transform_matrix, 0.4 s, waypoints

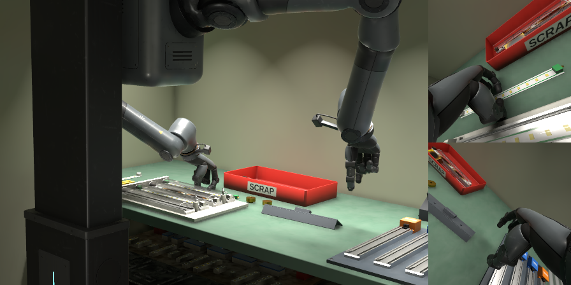R 482 -323 992, -1 0 -100, 99 16 -1, 46, tips 17 4 122, 27 89 124, 6 44 74, -13 40 67. L 540 221 859, -1 -2 -100, -99 -15 1, 5, tips 17 -30 107, 25 -58 109, 6 -44 65, -13 -41 58. Base. Camera -889 -1035 1331, 75 64 -16, 65 -76 2
right matrix: -0.163 0.987 -0.006 0.482 0.987 0.163 0.001 -0.323 0.002 -0.006 -1.000 0.992; gripper: 0.046; thumb: 0.017 0.004 0.122; index: 0.027 0.089 0.124; middle: 0.006 0.044 0.074; ring: -0.013 0.040 0.067
left matrix: 0.148 -0.989 -0.008 0.540 -0.989 -0.148 -0.016 0.221 0.015 0.010 -1.000 0.859; gripper: 0.005; thumb: 0.017 -0.030 0.107; index: 0.025 -0.058 0.109; middle: 0.006 -0.044 0.065; ring: -0.013 -0.041 0.058
base: 0.000 0.000 0.000

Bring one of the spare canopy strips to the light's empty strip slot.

right matrix: -0.163 0.987 -0.007 0.482 0.987 0.163 0.001 -0.322 0.002 -0.007 -1.000 0.992; thumb: 0.017 0.003 0.122; index: 0.028 0.088 0.123; middle: 0.006 0.043 0.074; ring: -0.013 0.040 0.066
left matrix: 0.149 -0.989 -0.012 0.539 -0.989 -0.149 -0.015 0.222 0.013 0.014 -1.000 0.865; gripper: 0.000; thumb: 0.018 -0.034 0.106; index: 0.025 -0.055 0.108; middle: 0.006 -0.044 0.066
